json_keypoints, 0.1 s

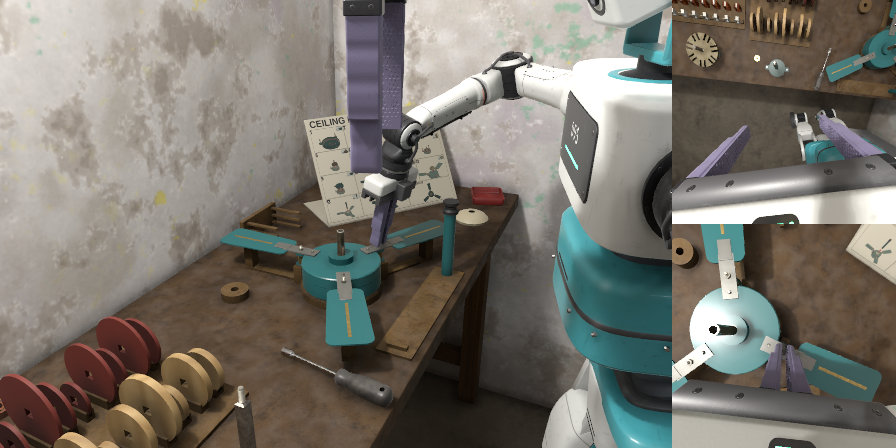R 455 -348 93, 19 -11 -97, -48 -88 0, 9. L 362 251 493, 0 0 -100, 0 -100 0, 128. Base. Camera 289 736 626, 21 -89 -41, -97 -22 -3
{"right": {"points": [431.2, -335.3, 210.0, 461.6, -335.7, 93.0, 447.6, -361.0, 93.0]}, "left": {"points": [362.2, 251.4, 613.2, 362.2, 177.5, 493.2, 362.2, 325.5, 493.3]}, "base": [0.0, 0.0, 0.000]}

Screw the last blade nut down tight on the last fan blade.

{"right": {"points": [439.3, -327.9, 208.2, 461.7, -344.4, 91.1, 444.8, -355.0, 91.0]}, "left": {"points": [362.5, 251.5, 612.9, 362.4, 177.6, 492.9, 362.5, 325.6, 493.0]}, "base": [-0.1, 0.0, 0.000]}
